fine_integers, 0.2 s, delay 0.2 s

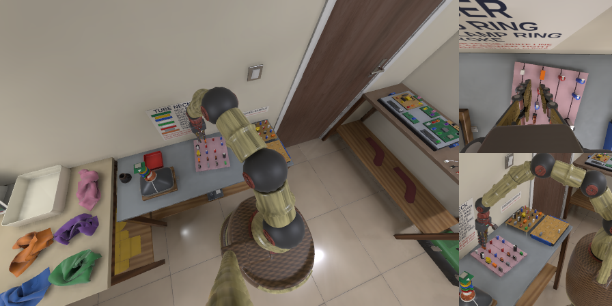R 684 231 100, 6 -1 -100, 15 -99 2, 19. Camera 44 180 998, 47 -11 -88, -22 -97 0
68376,23125,10028,31169,2390,923,1873

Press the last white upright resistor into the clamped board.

70944,27326,8073,31365,-650,1151,1875
